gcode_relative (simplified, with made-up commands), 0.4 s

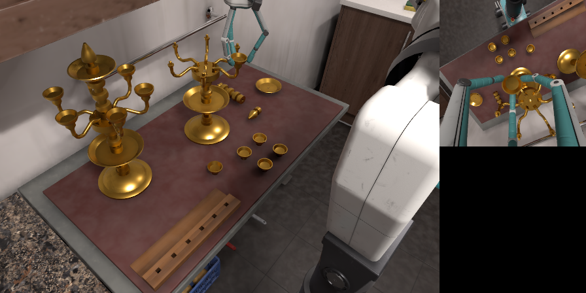R 510 -250 329, -3 3 -100, 80 60 0, 42, tips 0 -28 199, 23 13 199, -24 13 199. Base. Camera -21 363 791, 50 -51 -70, -71 -70 1

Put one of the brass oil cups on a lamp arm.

G91 G1 X0.0 Y0.0 Z0.0 A0.0 B0.0 C0.0 S59.2
M100 (thumb) 0.0 -8.8 0.2
M100 (index) 7.2 4.1 0.1
M100 (middle) -7.3 4.8 0.2
